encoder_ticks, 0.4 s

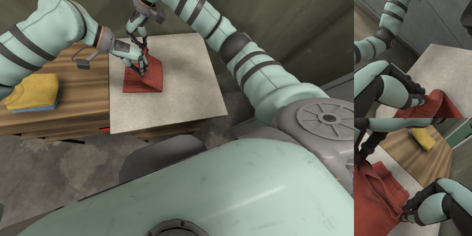R joints 71 31 -35 84 108 -109 12, 553 -55 121, -4 -16 -99, 24 96 -17, 0, tips 13 32 106, 20 42 105, 3 42 105. L joints 76 42 -57 98 131 -73 -26, 438 -23 122, -7 -20 -98, 30 93 -21, 0, tips 12 -29 106, 21 -38 104, 6 -41 107. Torso joints 206. Base. Head -20 63. Camera 137 -22 477, 26 -16 -95, -34 -94 6
2859,2403,1655,3000,3275,810,2189,0,13,32,106,20,42,105,3,42,105,2913,2524,1400,3164,3540,1222,1749,0,12,-29,106,21,-38,104,6,-41,107,206,0,0,2048,1818,2765

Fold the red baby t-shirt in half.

2871,2338,1643,2934,3219,819,2171,0,15,56,95,16,28,99,4,34,101,2855,2556,1422,3160,3557,1218,1690,0,15,-55,96,16,-30,100,4,-32,102,205,0,0,2048,1818,2765
